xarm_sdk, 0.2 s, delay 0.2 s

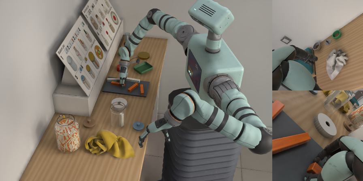R 333 -456 25, 0 0 -100, 43 90 0, 13, tips 13 21 104, 13 58 105, 5 37 62. L 355 433 434, 0 0 -100, -100 0 0, 81, tips 13 10 103, 18 -89 104, 3 -90 105. Base. Camera 600 1329 1383, -15 -78 -61, -98 18 2
right.set_servo_cartesian([333.4, -456.3, 24.6, -179.7, -0.1, 154.6])
right.set_gripper_position(142)
right.move_thumb(12.8, 21.0, 104.3)
right.move_index(13.0, 57.5, 105.2)
right.move_middle(5.0, 36.6, 62.4)
left.set_servo_cartesian([355.4, 432.8, 433.9, -179.9, 0.0, -90.1])
left.set_gripper_position(850)
left.move_thumb(12.7, 10.3, 103.3)
left.move_index(17.8, -89.0, 104.3)
left.move_middle(3.5, -89.5, 105.3)
base.move(0.0, 0.0, 0.0)

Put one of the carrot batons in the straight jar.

right.set_servo_cartesian([333.1, -455.5, 24.0, -180.0, 0.3, 154.6])
right.set_gripper_position(70)
right.move_thumb(12.7, 26.0, 104.3)
right.move_index(13.0, 53.5, 105.2)
right.move_middle(5.0, 36.7, 62.6)
left.set_servo_cartesian([355.6, 432.8, 433.8, -179.9, 0.0, -90.1])
base.move(0.0, 0.2, 0.0)
